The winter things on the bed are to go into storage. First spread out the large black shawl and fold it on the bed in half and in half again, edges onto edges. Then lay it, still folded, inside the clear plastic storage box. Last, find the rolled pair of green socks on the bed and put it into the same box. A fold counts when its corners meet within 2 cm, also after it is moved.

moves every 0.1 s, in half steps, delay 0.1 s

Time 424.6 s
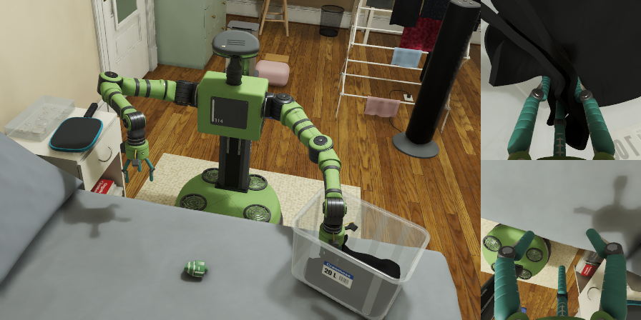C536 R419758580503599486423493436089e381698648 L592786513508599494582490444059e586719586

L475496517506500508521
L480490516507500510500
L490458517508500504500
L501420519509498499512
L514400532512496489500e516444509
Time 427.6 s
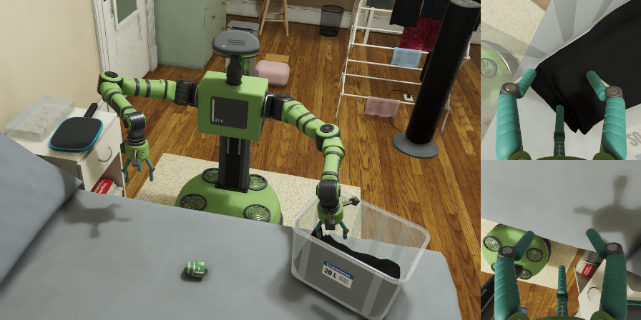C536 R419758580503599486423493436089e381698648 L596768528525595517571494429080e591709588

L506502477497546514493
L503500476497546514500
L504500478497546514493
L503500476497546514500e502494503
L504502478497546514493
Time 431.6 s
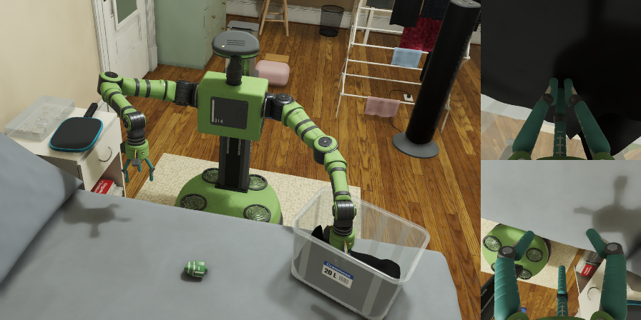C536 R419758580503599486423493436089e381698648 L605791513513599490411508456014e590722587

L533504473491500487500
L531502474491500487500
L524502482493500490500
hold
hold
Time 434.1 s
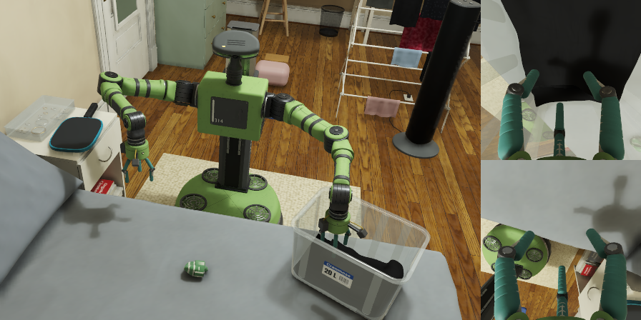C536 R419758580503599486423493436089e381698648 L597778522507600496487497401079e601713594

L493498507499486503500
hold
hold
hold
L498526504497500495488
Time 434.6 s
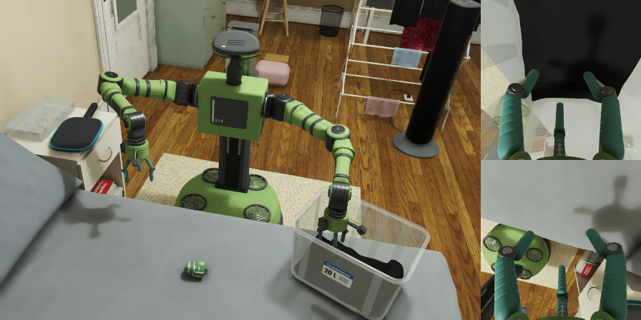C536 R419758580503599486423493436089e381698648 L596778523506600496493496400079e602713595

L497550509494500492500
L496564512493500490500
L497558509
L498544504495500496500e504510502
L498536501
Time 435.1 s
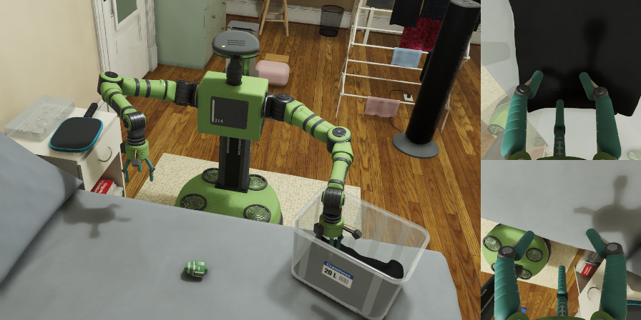C536 R419758580503599486423493436089e381698648 L595789525511599492493493400067e604717596

L500526500
L500518500500500500489
L502508499499500498500
L505502497498500497490
L505502497497500495490
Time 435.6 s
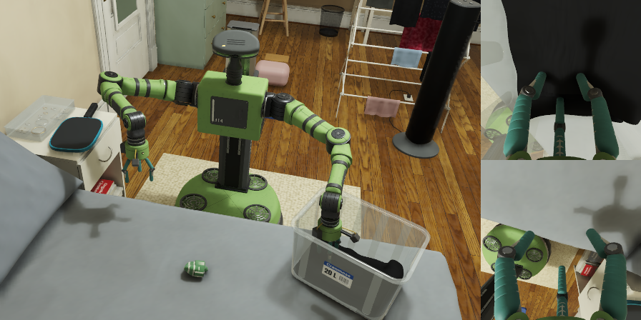C536 R419758580503599486423493436089e381698648 L595792525513599491493492401056e603717596

L507502496498500497490
L508500497498500497490
L508500497499500498490
L509500496499500498490
L507502496499500498490
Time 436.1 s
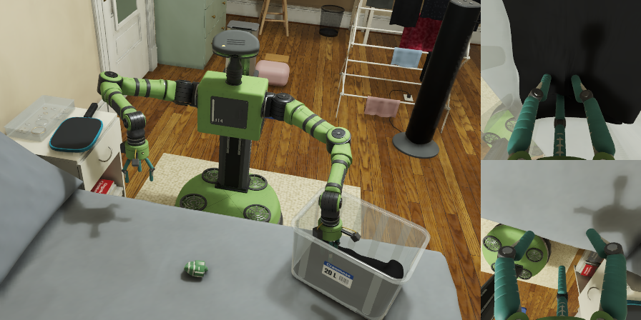C536 R419758580503599486423493436089e381698648 L597791524515598489493490401037e604717596

L505502497499500498490
L502502499501500497490
hold
L500504500502500499490
L501504502500500500490
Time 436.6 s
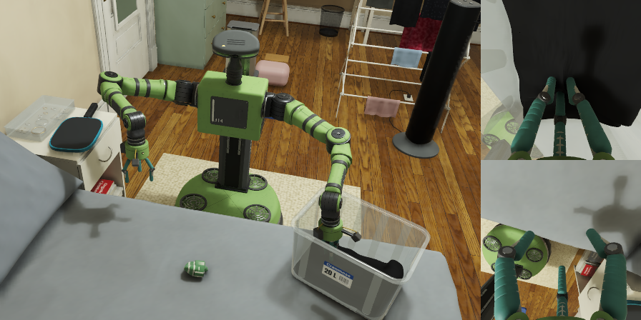C536 R419758580503599486423493436089e381698648 L597791523516598489492490401016e603717596

L501504502501500502492
L501502502501500502492
L502502499501500502493
L500504500500500500493
L500504500500500500493
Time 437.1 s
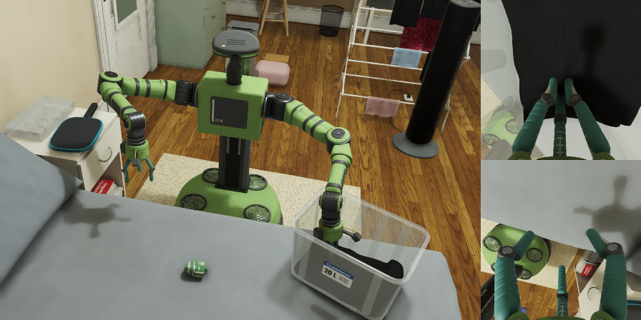C536 R419758580503599486423493436089e381698648 L597791523516598489492490401014e603717596

hold
hold
hold
hold
L499486503503500505500
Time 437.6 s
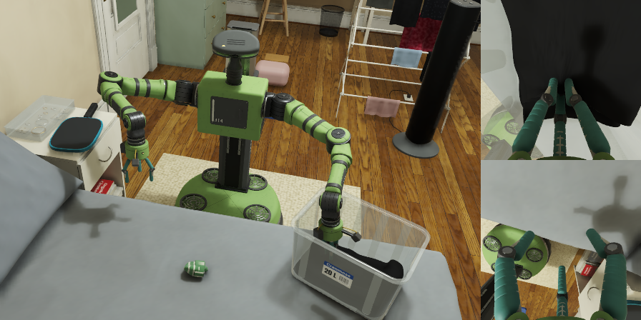C536 R419758580503599486423493436089e381698648 L597791523516598488492489401014e603717596

L498468504506500508500
L496454505508500512500
L492450506509500510500
L490452507508500509500
L488456508507500507500
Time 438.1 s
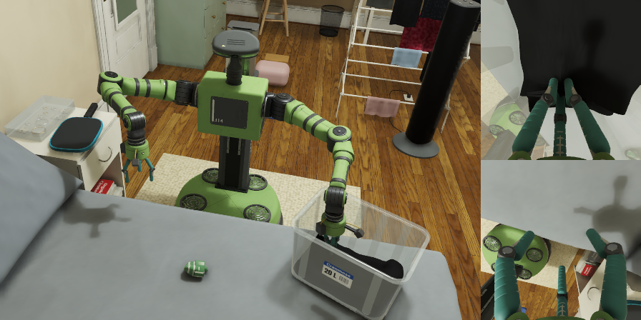C536 R419758580503599486423493436089e381698648 L596783524509599493493494400014e604715596

L490464507504500507500
L492474506504500507500
L495486503
hold
hold
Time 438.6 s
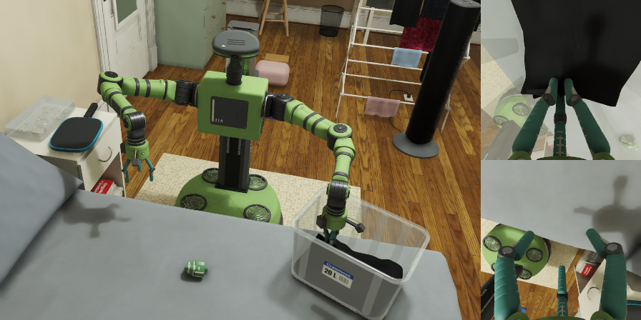C536 R419758580503599486423493436089e381698648 L595778525506600496493496400014e604713596

hold
L486494507504500507500
L472490512509500510500
L462500516512500514500
L466514513511500512500e490502492
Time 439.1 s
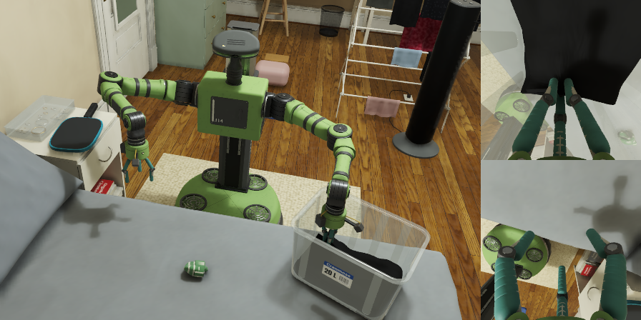C536 R419758580503599486423493436089e381698648 L591776527501600499493499400013e603713596

L475534512508500512500e494508499
L482544510
L490550507503500505500
L494548502
L498540501
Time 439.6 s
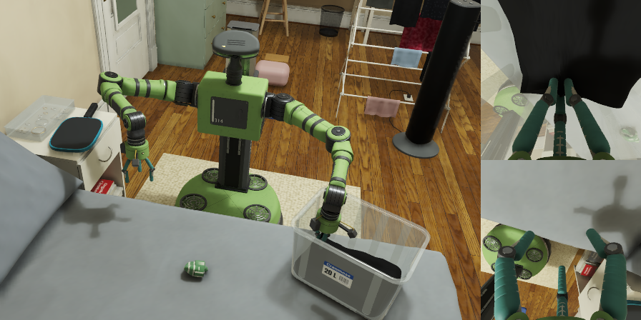C536 R419758580503599486423493436089e381698648 L587785529496600503493503400013e602716595

L500530500
L500516500
hold
hold
hold
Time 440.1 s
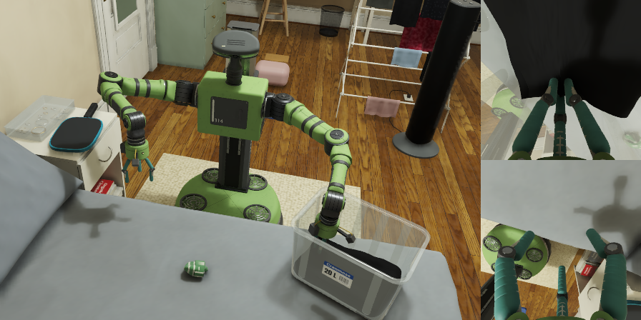C536 R419758580503599486423493436089e381698648 L587789529496600503493503400013e601718595

hold
hold
hold
hold
hold
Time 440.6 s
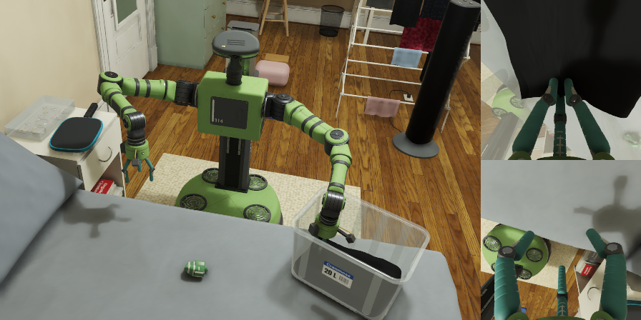C536 R419758580503599486423493436089e381698648 L587789529496600503493503400013e601718595

hold
hold
hold
hold
hold
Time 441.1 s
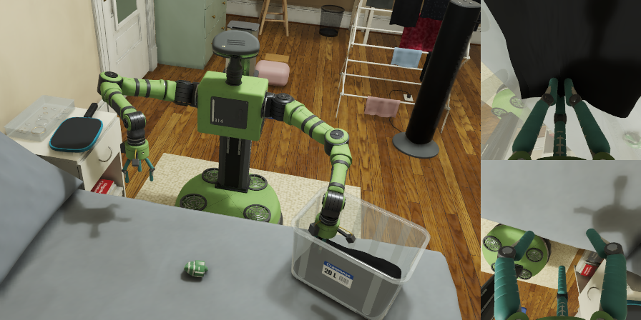C536 R419758580503599486423493436089e381698648 L587789529496600503493503400013e601718595

L500500500500500500515
L505500497499500498500
L510498493498500497529
L517498489497500495500
L517492486497500495509
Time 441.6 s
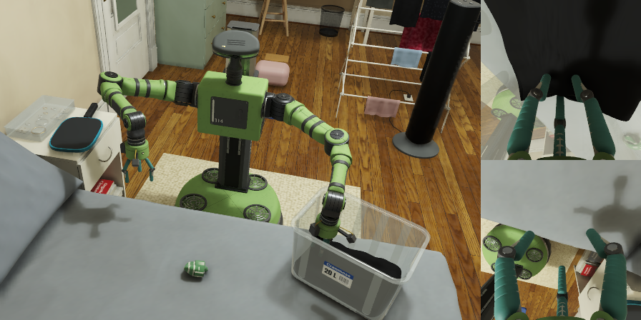C536 R419758580503599486423493436089e381698648 L589789528498600502493502400046e601718594

L515470490
L511444495499498496500
L509430503500492493500
L511432509501486487500
L516446516505478482500
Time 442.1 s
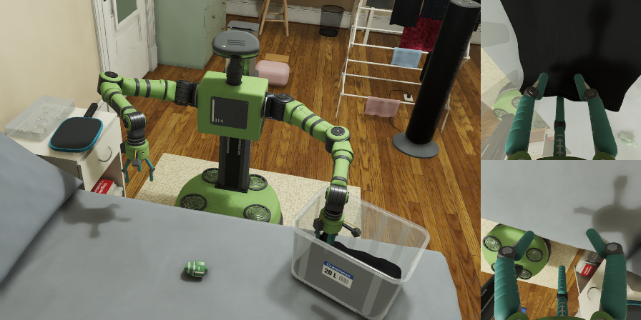C536 R419758580503599486423493436089e381698648 L591778527502600501497501400049e602713595

L521458520508472480500
L519470518509474482500e493476500
L514478514507480486500
L508488509503488491500
hold
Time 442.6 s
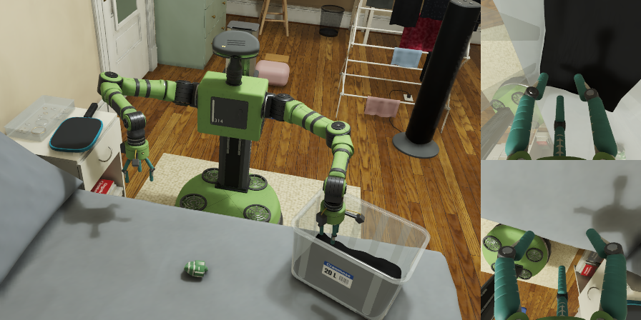C536 R419758580503599486423493436089e381698648 L595772530514599507513505401049e601709595

hold
L500500500
hold
L499500498500498500500
L499500498502486496500
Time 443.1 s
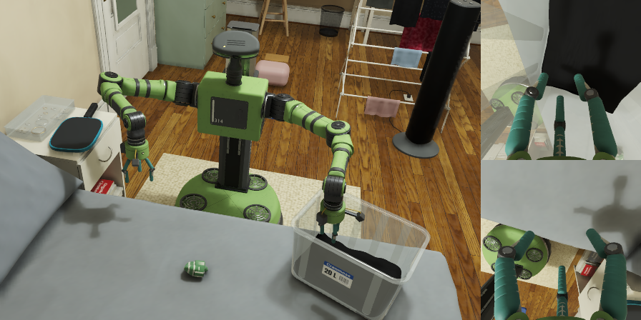C536 R419758580503599486423493436089e381698648 L595772531514599507515505401049e601709595

L496498498502472492500
L496496498504462488500
L495496496503458486500
L495496496503458486500
L495498496503458486500
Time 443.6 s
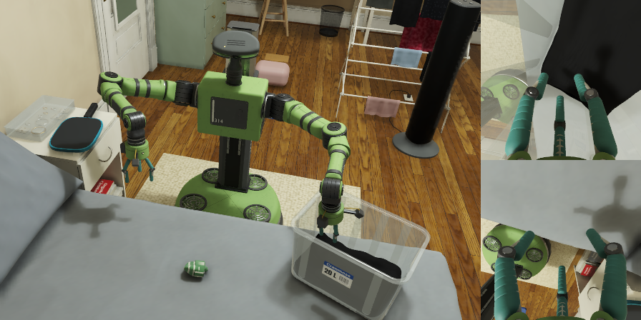C536 R419758580503599486423493436089e381698648 L594771530519597513539504408049e596709591

L496496498503458486500
L497498499502458484500
L497498499500458486500
L498500501497458485500
L501500502496458486500
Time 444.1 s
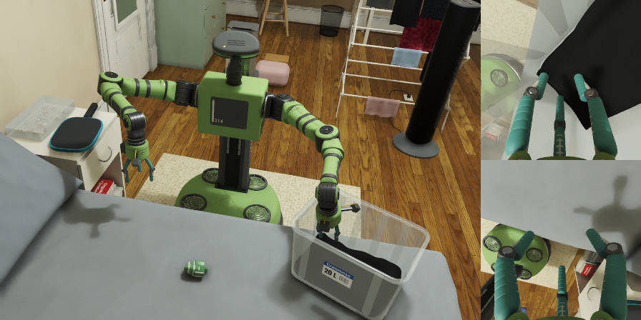C536 R419758580503599486423493436089e381698648 L593770530524595520566499425049e589710587

L502502506493458486500
L502502506491458487500
L502502506491458487500e498492501
L502502506491458487500
L502502506493460486500
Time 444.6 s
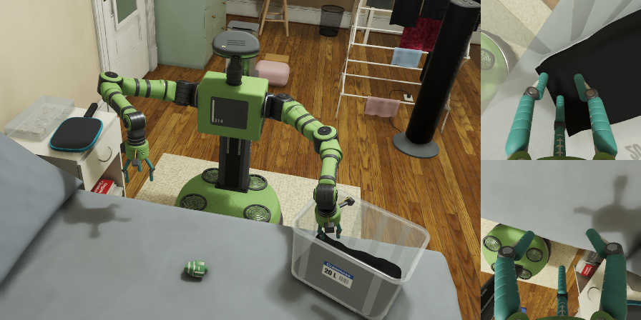C536 R419758580503599486423493436089e381698648 L594771531527593523585488449049e588710587

L502502506491460487500
L502502506492464488500
L502502506493470490500
L501502504496478493500
hold
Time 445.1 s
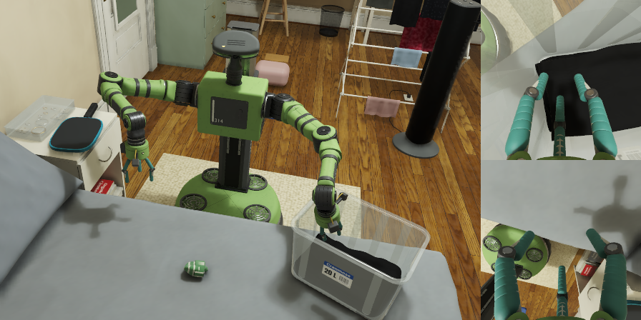C536 R419758580503599486423493436089e381698648 L594771532529592525594478473049e588710587

L500500500499494498500
L500500500
hold
hold
L499464488496514508511
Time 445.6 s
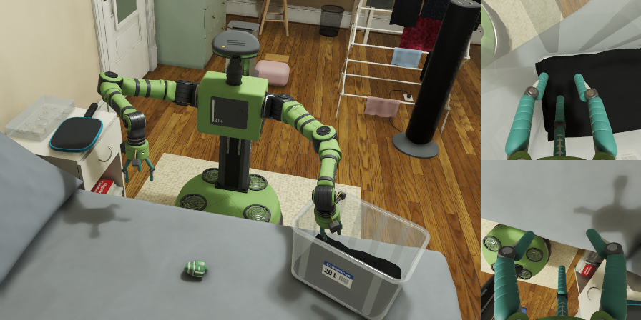C536 R419758580503599486423493436089e381698648 L594771532529592525594477476049e588710586

L498428475490526514521
L495396465485536520500
L494390466483538518519
L492388470482538517500
L485388474480540513509e517448522
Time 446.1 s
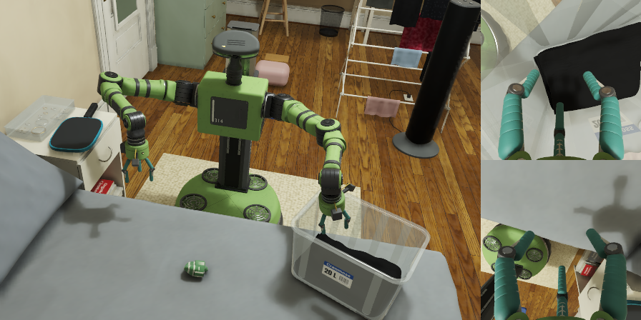C536 R419758580503599486423493436089e381698648 L593753526522597510589485456079e591702589

L477386480479540512500e517446525
L466392482478538510506e514450524
L447412482478536510500e508462516
L426436483481534511503e502472513
L402464484483532511500
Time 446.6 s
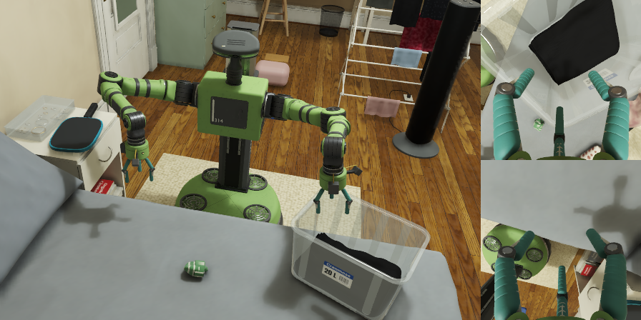C536 R419758580503599486423493436089e381698648 L585732522514599490574483436095e594692594

L382484486485530513500
L369498484486528514500
L365504485486526514505
L365504485487526513500
L365504485487526513503e463498481
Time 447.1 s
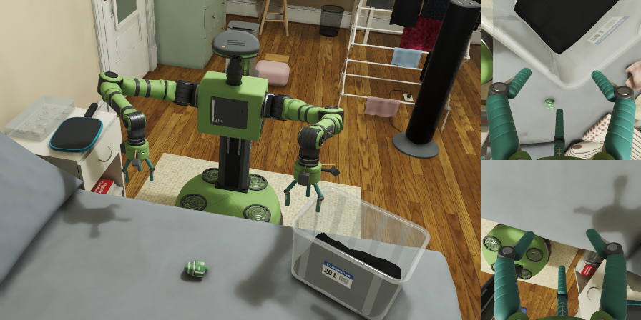C536 R419758580503599486423493436089e381698648 L558730519501597478561482423100e590692591

L369512484489526512500
L375524486488526511500
L383544484490524507500
L392560483492522503500
L398576482496520501500
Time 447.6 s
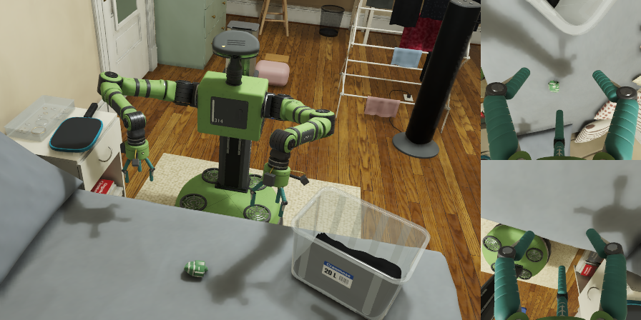C536 R419758580503599486423493436089e381698648 L531736516490595471547479414102e580694586

L403586481497518499500
L406592482499518498500e432536474
L406594482498518497500
L406592482498518497500
L406590482496518498500
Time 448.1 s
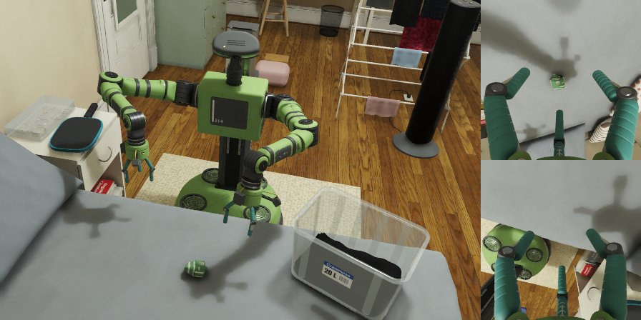C536 R419758580503599486423493436089e381698648 L511755512488595472535477409102e565703580

L411588483496518498500
L417582484496516498500
L433566487498512497500
L450548490498508497500
L472526495497506499500
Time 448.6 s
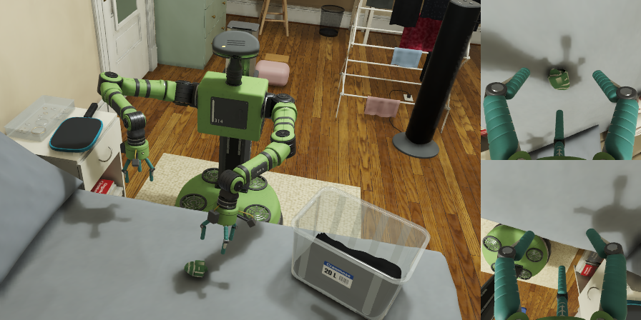C536 R419758580503599486423493436089e381698648 L494771509487595472525476406102e547713579

hold
hold
L502500499500500500500
hold
L500500500
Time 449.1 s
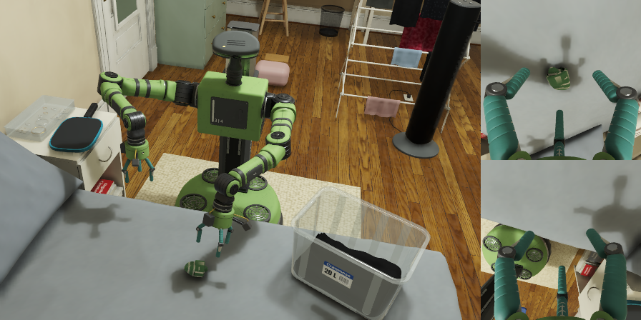C536 R419758580503599486423493436089e381698648 L493773509486595471523475406102e545714579

L497502502498500501500
L487516509486502504500
L475532517473504511500e560498496
L465546526462504516500
L459550528462506518500
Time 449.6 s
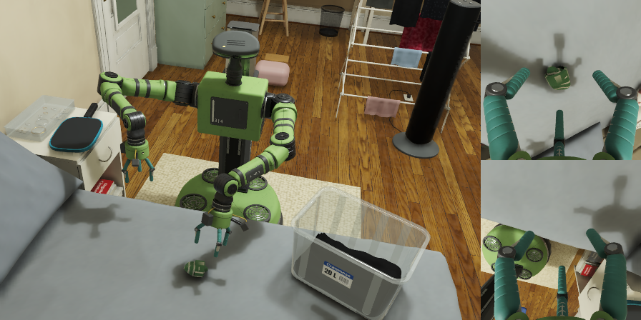C536 R419758580503599486423493436089e381698648 L489777511482590460523464410102e553714579

L458552523466506518500
L460554512473506513500
L468556495482504510500
L472552480489502505500
L480544475
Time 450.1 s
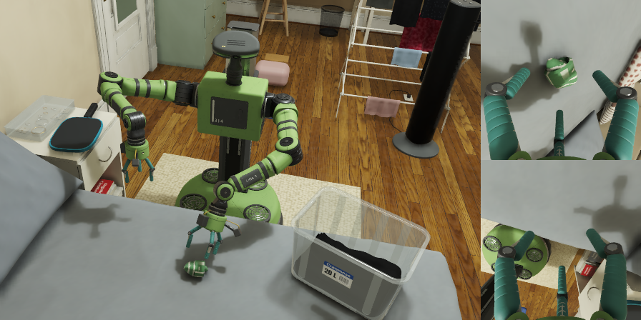C536 R419758580503599486423493436089e381698648 L482788513472578445524450417102e554721579

L487532477498500501478
L493518486
L497510492500500500460
L497506495500500500474
L499506496500500500483
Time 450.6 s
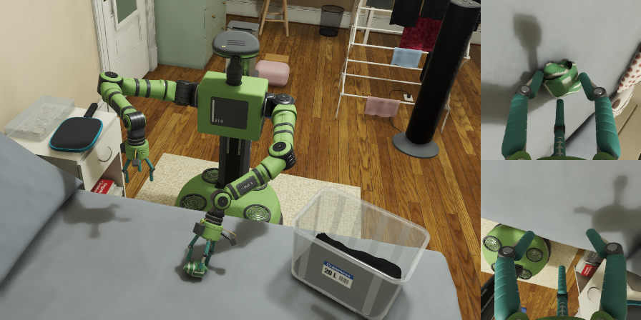C536 R419758580503599486423493436089e381698648 L480793510472578444525450417058e550725579

L499508496
L498510497500500500490
L498510497500500500490
L498510497500500500490
L499508498502500499490
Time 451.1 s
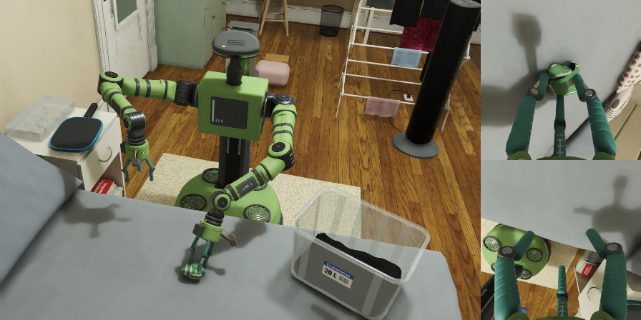C536 R419758580503599486423493436089e381698648 L479793509471577444525449418045e549725579

hold
hold
hold
L499508498500500500490
hold
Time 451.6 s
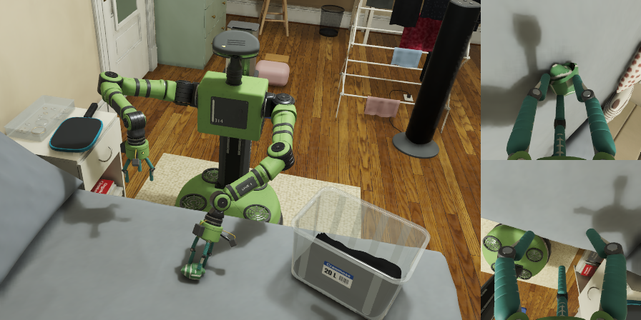C536 R419758580503599486423493436089e381698648 L479793509471577444525449418042e549725580

L500508500502500499504
hold
L500508500502500499504
L502502499502500499490
L506466501507500496500
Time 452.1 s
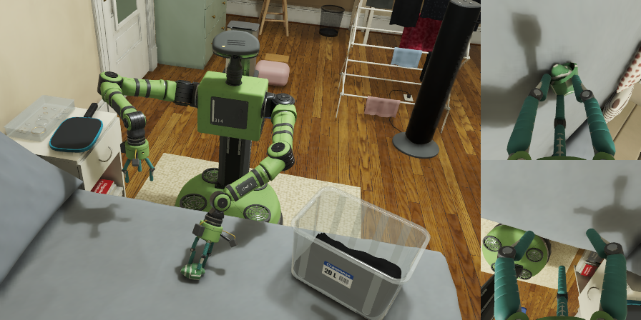C536 R419758580503599486423493436089e381698648 L479793509471577444525449418039e549726580

L512424504513498491500e508442497
L526386507515498487500
L539376512515498487500
L559386513515498487500
L574394513515498487490
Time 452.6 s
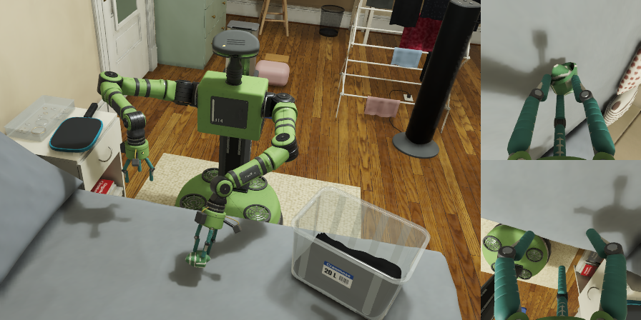C536 R419758580503599486423493436089e381698648 L485774510478584451522455413038e553712579

L587398514514498486500
L592400515513498484500e555436514
L595402516513498484500e549438515
L597402515513498484500e546442518
L597402515514498486500e541446518
